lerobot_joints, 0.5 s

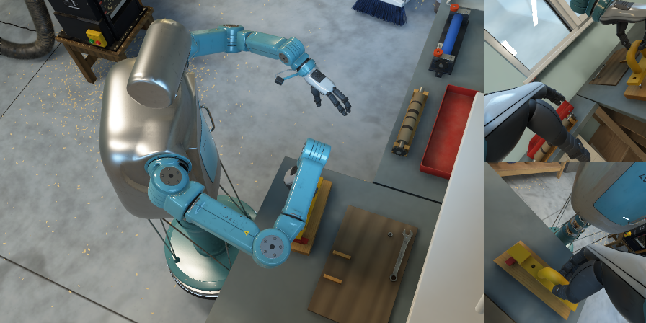R joints 74 39 -70 107 91 -100 -88, 419 -176 132, 31 -15 -94, -85 41 -34, 17, tips 16 29 125, 21 60 126, 5 62 125. L joints 49 40 -43 110 57 -50 1, 543 97 171, 25 -28 -93, -62 69 -38, 96, tips 15 12 123, 21 -106 124, 4 -106 125. Torso joints 288. Base. Camera 389 -871 1473, -10 53 -84, 98 -8 -16
{"right_j1.pos": 74.0, "right_j2.pos": 38.8, "right_j3.pos": -69.6, "right_j4.pos": 106.5, "right_j5.pos": 90.6, "right_j6.pos": -99.6, "right_j7.pos": -88.2, "right_grip.pos": 18, "right_thumb_x.pos": 16.0, "right_thumb_y.pos": 28.8, "right_thumb_z.pos": 124.5, "right_index_x.pos": 20.8, "right_index_y.pos": 60.2, "right_index_z.pos": 125.7, "right_middle_x.pos": 4.7, "right_middle_y.pos": 61.8, "right_middle_z.pos": 124.8, "left_j1.pos": 48.6, "left_j2.pos": 39.8, "left_j3.pos": -43.0, "left_j4.pos": 109.8, "left_j5.pos": 56.7, "left_j6.pos": -50.3, "left_j7.pos": 1.3, "left_grip.pos": 100, "left_thumb_x.pos": 15.2, "left_thumb_y.pos": 11.9, "left_thumb_z.pos": 123.1, "left_index_x.pos": 21.2, "left_index_y.pos": -105.7, "left_index_z.pos": 124.2, "left_middle_x.pos": 4.1, "left_middle_y.pos": -106.2, "left_middle_z.pos": 125.3, "t1.pos": 287.9, "forward.pos": 0.0, "left.pos": 0.0, "turn_left.pos": 0.0}

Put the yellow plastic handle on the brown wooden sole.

{"right_j1.pos": 73.5, "right_j2.pos": 39.3, "right_j3.pos": -69.4, "right_j4.pos": 107.1, "right_j5.pos": 90.0, "right_j6.pos": -98.6, "right_j7.pos": -88.1, "right_grip.pos": 2, "right_thumb_x.pos": 18.8, "right_thumb_y.pos": 45.7, "right_thumb_z.pos": 119.5, "right_index_x.pos": 20.0, "right_index_y.pos": 45.9, "right_index_z.pos": 120.6, "right_middle_x.pos": 4.8, "right_middle_y.pos": 58.9, "right_middle_z.pos": 123.7, "left_j1.pos": 48.6, "left_j2.pos": 39.8, "left_j3.pos": -43.0, "left_j4.pos": 109.8, "left_j5.pos": 56.7, "left_j6.pos": -50.3, "left_j7.pos": 1.4, "left_grip.pos": 100, "left_thumb_x.pos": 15.1, "left_thumb_y.pos": 11.9, "left_thumb_z.pos": 123.1, "left_index_x.pos": 21.2, "left_index_y.pos": -105.6, "left_index_z.pos": 124.3, "left_middle_x.pos": 4.1, "left_middle_y.pos": -106.1, "left_middle_z.pos": 125.3, "t1.pos": 288.0, "forward.pos": 0.0, "left.pos": 0.2, "turn_left.pos": 0.0}
